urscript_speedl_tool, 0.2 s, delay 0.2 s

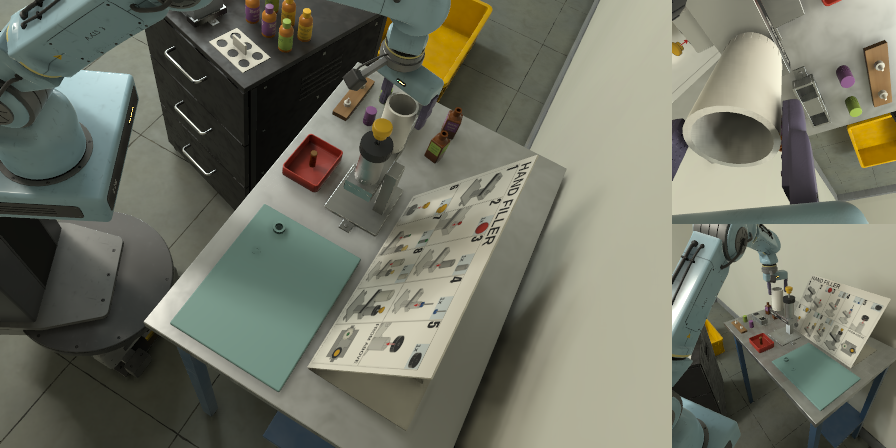R 182 653 639, 0 100 0, -75 0 67, 67. Base. Camera 1689, 12 86 50, 99 -14 0

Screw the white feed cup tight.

speedl(in_tool([0.057, -0.011, -0.001, 0.00, 0.01, -1.93]), a=5)
rq_move(17)
set_base([0.000, 0.000, 0.00])
